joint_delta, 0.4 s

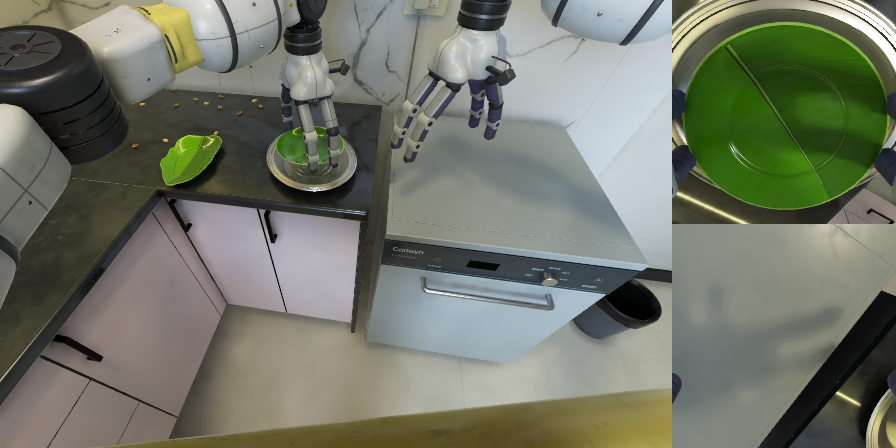R joints 107 39 -97 85 -77 95 118, 772 -330 1011, 0 0 -100, -31 95 0, 202, tips 29 -117 235, 29 117 235, -29 116 235, -29 -116 235. L joints 99 -3 -98 40 -78 92 -119, 889 2 939, -1 1 -100, -95 -31 0, 176, tips 30 103 235, 29 -99 235, -29 -98 235, -29 102 235. Torso joints 564. Camera 149 -7 1427, 66 -6 -75, -9 -100 0

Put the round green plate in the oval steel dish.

R500500500500500500501500t500500500i500500500m500500500r500500500 L496508502512499490504485t500491502i500515503m500515503r500484503
